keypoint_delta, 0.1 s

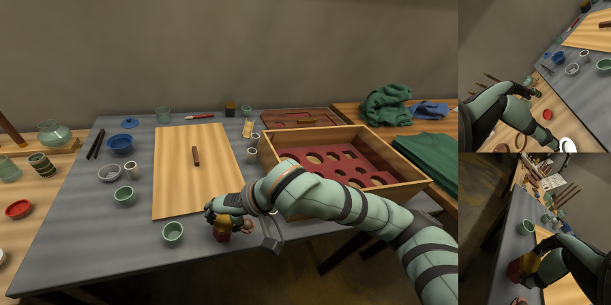R 19 412 208, 0 100 1, -93 0 36, 40, tips 13 13 105, 18 66 106, 4 66 105. L -436 276 180, 1 100 0, 24 0 -97, 81, tips 13 10 103, 18 -89 104, 3 -90 105. Base. Head -14 26. Camera 466, 5 68 74, 100 -8 0

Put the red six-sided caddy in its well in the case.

R500500500485501505516501493t501513498i500493499m500498499 L500500500
